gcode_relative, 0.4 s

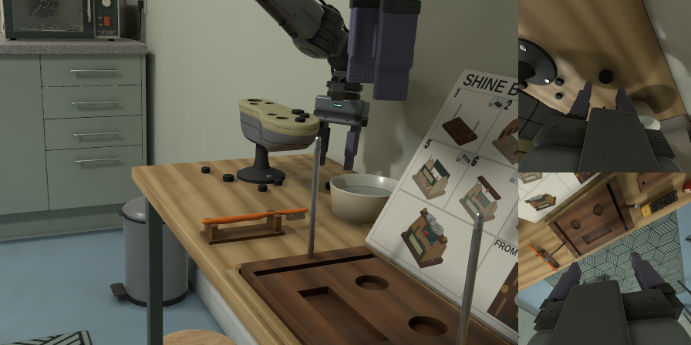R 299 -179 291, 0 0 -100, 0 -100 0, 94. L 391 378 56, -10 -15 -98, 85 -52 0, 46. Base. Camera 137 -757 367, 9 96 -28, 100 -8 4

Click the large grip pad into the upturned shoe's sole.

T2 G91 G1 X0.0 Y-0.6 Z-4.6
